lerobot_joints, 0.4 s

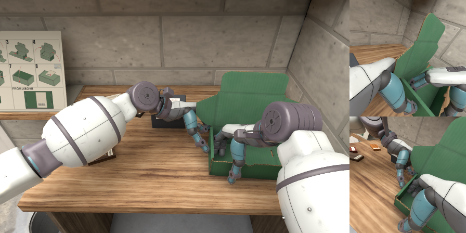R joints 32 29 -20 95 49 -76 1, 664 -198 854, -21 16 -96, 90 42 -13, 90, tips 21 5 153, 30 117 153, 6 112 155. L joints 47 11 -40 71 68 -53 19, 734 -151 875, -34 -69 -64, -93 36 10, 54, tips 21 -10 154, 20 -114 154, 9 -54 91. Torso joints 554. Base. Camera 236 -166 1379, 73 20 -65, 25 -97 -1
{"right_j1.pos": 32.1, "right_j2.pos": 29.3, "right_j3.pos": -20.1, "right_j4.pos": 95.1, "right_j5.pos": 48.6, "right_j6.pos": -76.4, "right_j7.pos": 1.0, "right_grip.pos": 75, "right_thumb_x.pos": 20.9, "right_thumb_y.pos": 4.5, "right_thumb_z.pos": 152.9, "right_index_x.pos": 30.4, "right_index_y.pos": 117.4, "right_index_z.pos": 153.5, "right_middle_x.pos": 6.4, "right_middle_y.pos": 111.7, "right_middle_z.pos": 154.5, "left_j1.pos": 47.0, "left_j2.pos": 10.6, "left_j3.pos": -39.5, "left_j4.pos": 70.6, "left_j5.pos": 68.3, "left_j6.pos": -53.3, "left_j7.pos": 19.3, "left_grip.pos": 45, "left_thumb_x.pos": 21.5, "left_thumb_y.pos": -9.7, "left_thumb_z.pos": 153.5, "left_index_x.pos": 19.6, "left_index_y.pos": -113.9, "left_index_z.pos": 154.1, "left_middle_x.pos": 8.9, "left_middle_y.pos": -53.8, "left_middle_z.pos": 91.0, "t1.pos": 554.4, "forward.pos": 0.0, "left.pos": 0.0, "turn_left.pos": 0.0}

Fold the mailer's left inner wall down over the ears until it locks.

{"right_j1.pos": 33.4, "right_j2.pos": 28.6, "right_j3.pos": -21.3, "right_j4.pos": 92.4, "right_j5.pos": 49.4, "right_j6.pos": -78.0, "right_j7.pos": 0.4, "right_grip.pos": 85, "right_thumb_x.pos": 21.0, "right_thumb_y.pos": 4.4, "right_thumb_z.pos": 152.8, "right_index_x.pos": 41.8, "right_index_y.pos": 124.7, "right_index_z.pos": 152.8, "right_middle_x.pos": -4.5, "right_middle_y.pos": 127.5, "right_middle_z.pos": 156.5, "left_j1.pos": 48.0, "left_j2.pos": 9.7, "left_j3.pos": -37.9, "left_j4.pos": 70.1, "left_j5.pos": 68.4, "left_j6.pos": -58.9, "left_j7.pos": 35.1, "left_grip.pos": 53, "left_thumb_x.pos": 21.4, "left_thumb_y.pos": -1.6, "left_thumb_z.pos": 153.5, "left_index_x.pos": 21.8, "left_index_y.pos": -113.3, "left_index_z.pos": 155.1, "left_middle_x.pos": 8.9, "left_middle_y.pos": -54.2, "left_middle_z.pos": 92.5, "t1.pos": 552.9, "forward.pos": 0.0, "left.pos": 0.0, "turn_left.pos": 0.0}
